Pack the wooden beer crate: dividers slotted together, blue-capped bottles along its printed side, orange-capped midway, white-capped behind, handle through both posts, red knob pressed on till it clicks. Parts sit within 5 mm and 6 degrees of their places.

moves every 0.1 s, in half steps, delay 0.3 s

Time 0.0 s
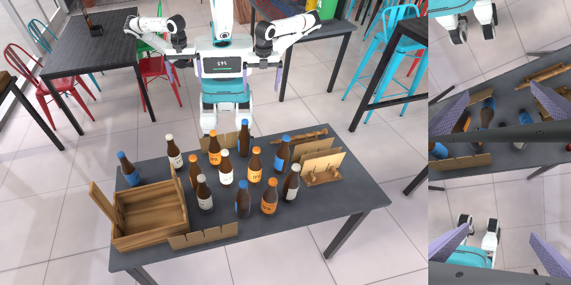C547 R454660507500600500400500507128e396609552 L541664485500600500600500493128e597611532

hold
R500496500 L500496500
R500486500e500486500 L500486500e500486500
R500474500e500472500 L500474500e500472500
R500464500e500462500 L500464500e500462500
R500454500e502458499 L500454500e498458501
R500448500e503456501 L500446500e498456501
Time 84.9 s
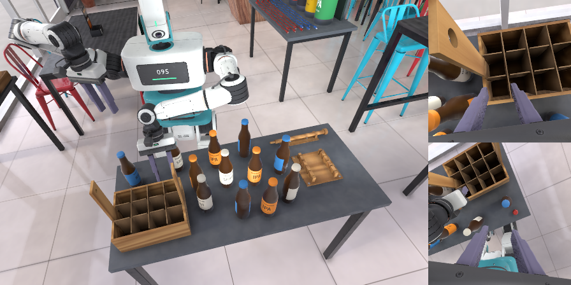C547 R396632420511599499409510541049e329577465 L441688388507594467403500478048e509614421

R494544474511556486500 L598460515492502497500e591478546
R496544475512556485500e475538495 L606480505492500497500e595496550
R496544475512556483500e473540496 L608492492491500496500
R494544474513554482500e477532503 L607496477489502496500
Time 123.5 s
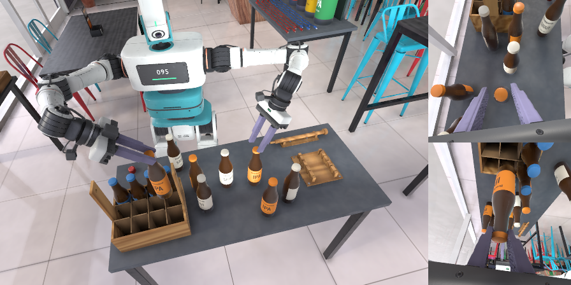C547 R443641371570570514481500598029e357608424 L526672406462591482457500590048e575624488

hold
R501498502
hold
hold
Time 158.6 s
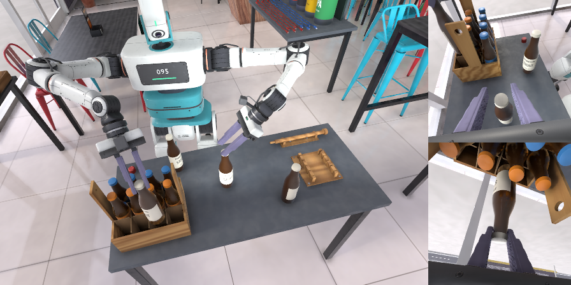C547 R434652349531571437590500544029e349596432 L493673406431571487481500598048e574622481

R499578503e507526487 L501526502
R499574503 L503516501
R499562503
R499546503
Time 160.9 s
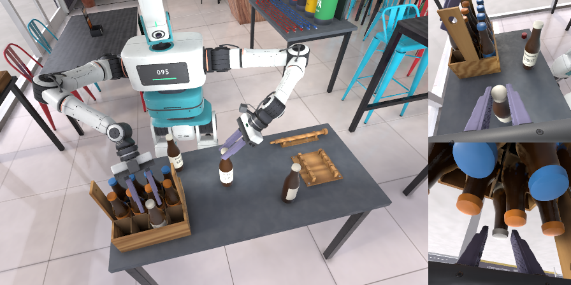C547 R434676349531570436590500544048e350607427 L494678406431571487481499598029e574623481

R455490597516524501500e471470531 L431414492498496501500
R463496600516526501500e482470527 L429414489498496501500
R474502603516528501500e497470520 L431414488498494501500
R485504607517530503500e512470510 L434412484498494501500
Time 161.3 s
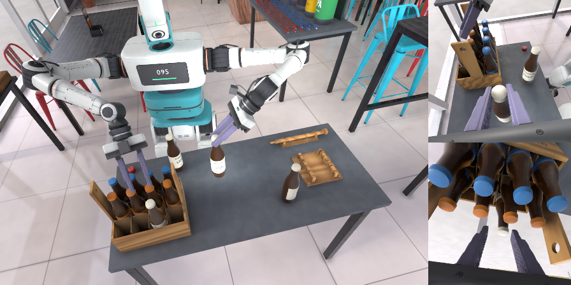C547 R425668365524576439595496532048e342598434 L484659405431571486479499598029e572616477

R499504608517530503500e532466502 L434412480498494501500
R511506606515530503500e549464495 L435414477
R523506603515530503500e569462490 L438412475498496501500
R536506601513530503500 L440412474498494501500
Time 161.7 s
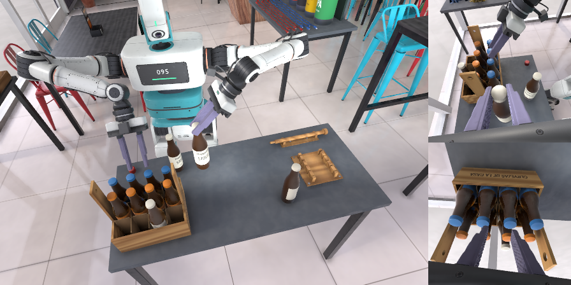C547 R419668387512582445599494512048e340592439 L469640402432572483475499597029e566604467

R544504596511528504500 L440414470496494502500
R552504590511526504500 L439416464496494502500
R552504577511524504500 L433430453499492503500
R547504561508518503500 L426454443499492503500
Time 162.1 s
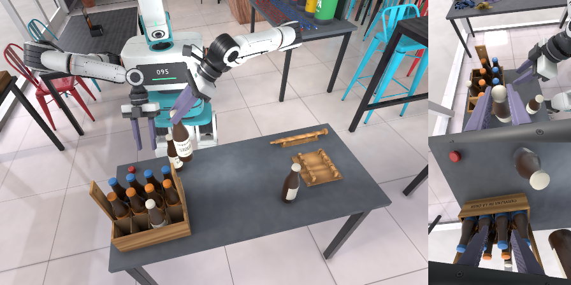C547 R424669409499588452599495489048e354584437 L455622397433572481472499596029e554590458

R537506542505512502500 L424482433498492501500
R524512526503508501500 L429508426498492501500
R512514514502504499500 L435526421498492501500e425502455
R505508506 L443534415498490501500e425510455
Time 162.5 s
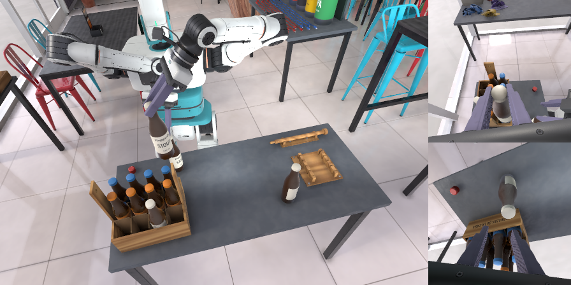C547 R434669426488590458596499471048e375579436 L440608388434572478468499595029e538581449

L448536410498492501500e423522454
L454538409498492501500
L463548413498492501500
L472564422498494501500
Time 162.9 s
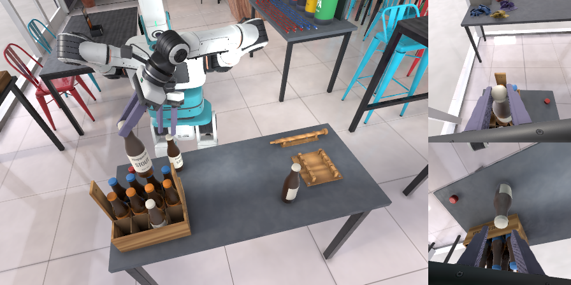C547 R438672430486591460595500468048e382580436 L424612371435572474462499593029e520581439

L483582441498496501500
L494594467
L501594488499498498500
L505584497
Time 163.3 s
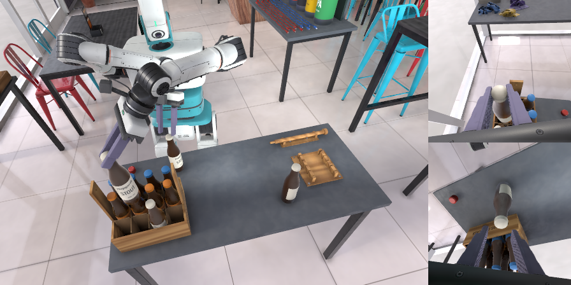C547 R438672430487591460595500468048e382580436 L415623352436571471458499591029e504590429

L505566502
L504546503
L504526503
L501508502
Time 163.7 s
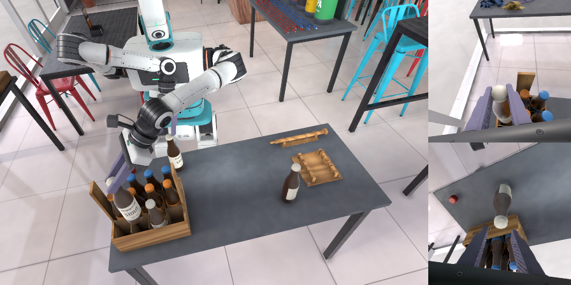C547 R438672430487591460595500468048e382580436 L414643347437571470457500590029e505599425

hold
L501496502
hold
R500508500e506496504 L503504501
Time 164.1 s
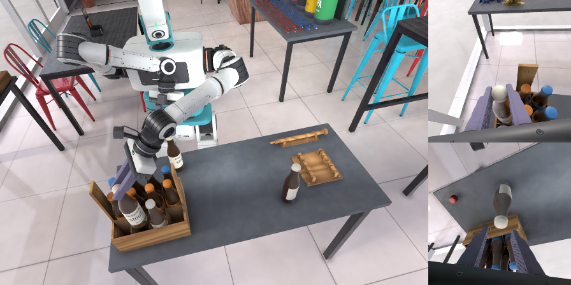C547 R438672430487591460595500468048e381580436 L414651348437572470457500590029e507602424

R500522500e511502499 L502518499499500503500
R500534500 L502534499
R501538502 L503544501e504514495
R501534502 L501558502e502518495
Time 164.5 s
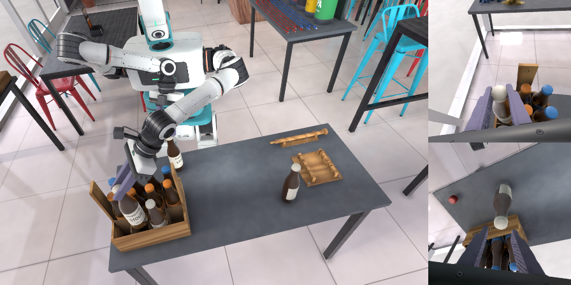C547 R438673430487591460595500468048e382579436 L414652348437572470457500590029e507602424

R501528502 L501574502
R500520500 L501578502
R500510500 L503566501
L501548502
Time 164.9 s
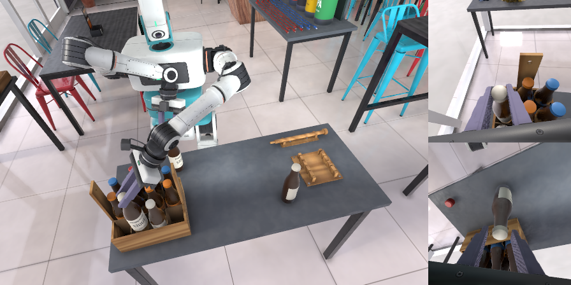C547 R438681430487591460595500468048e385582434 L414664347436571470457500590029e508606423

L502536504
L499522503
L501508502
hold
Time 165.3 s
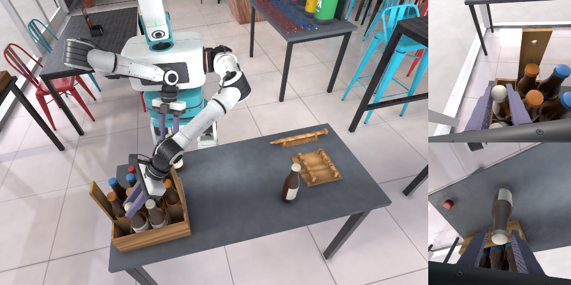C547 R438683430487591460595500468048e386583434 L414678347436571470457500590029e508613421

hold
R500500500500500500460 L501504502500500500519
R500500500500500500460
R500500500500500500460
R500500500500500500460 L500502500
hold
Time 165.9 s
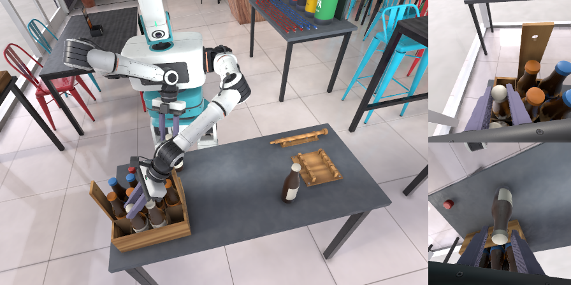C547 R438683430487591460595500468048e386583434 L414680348436571470457500590029e508615421

hold
R500484500 L500486500
R499458498 L500460500
R496430488 L515440503502498499500
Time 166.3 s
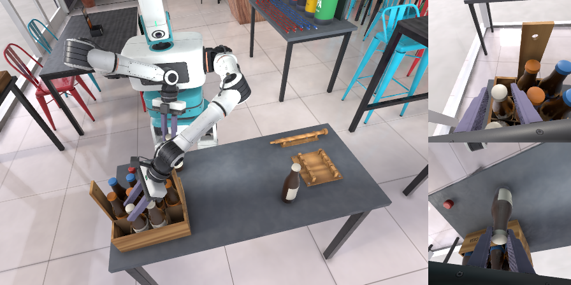C547 R438683430487591460595500468029e386583434 L414680348436571470457500590048e508615421

R489412474 L542432512503496496500
R484408459 L567436517504494495500
R480410447 L582446519506492495500
R478412444 L590456522506492495500e561454536
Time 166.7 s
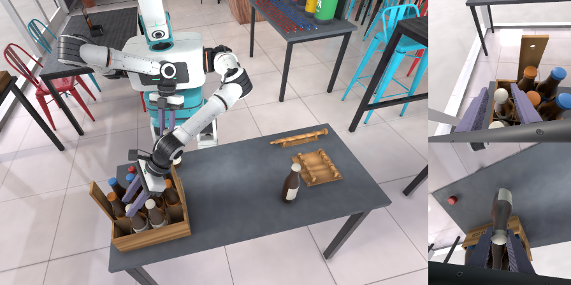C547 R437672428486591461595500468029e382581435 L417671348437571469456499590048e510611422

R475414443 L592458523506492495500
R475414443 L591458525506492495500
R477414442 L593462524506492495500
R477414442 L597470523506492495500
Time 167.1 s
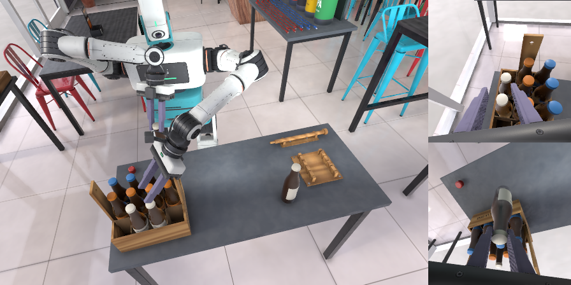C547 R432653417486591461595500468029e369577439 L435659352441575468451498587048e522600428

R477414442 L599482523507490492500
R474418439 L600496525507490492500e552488545
R471426434 L600508525506490495500e552496545
R469438426 L600516525506490495500
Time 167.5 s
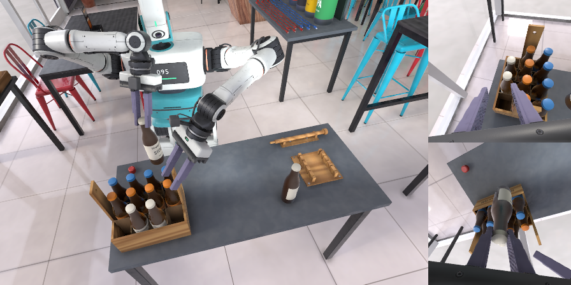C547 R427635404486591461595500468029e362576441 L456652357447578467445497583048e536594438

R466452416 L600518525505490493500
R464462411 L600516525505490493500e553528543
R462468407 L600518525505490493500e552536541
R462472407 L600520525506490495500e548538541
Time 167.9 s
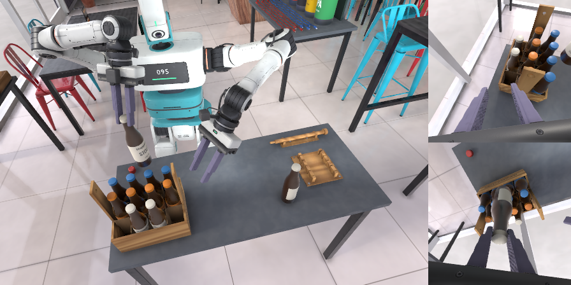C547 R420620389487591461595500468029e361575442 L478654363453581466438496578048e548594448

R462472407 L600516525506490495500e541534542
R462474407 L600516525505490493500e535528543
R462478407 L600516525504490494500
R465500413 L600518525504490494500
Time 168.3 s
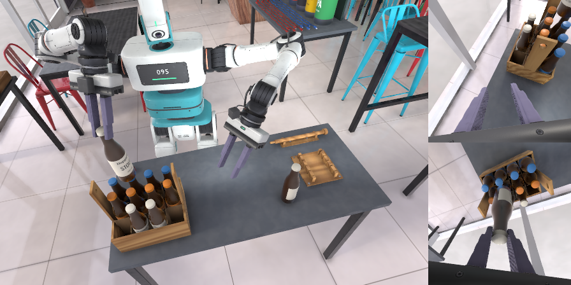C547 R411614368487591461595500468029e364578439 L500657368459584466432496573048e560601458

R470532423 L600518525505490493500
R479564446 L599518526505488493500
R490586471 L600516525504488494500
R498596492 L600516525504490494500
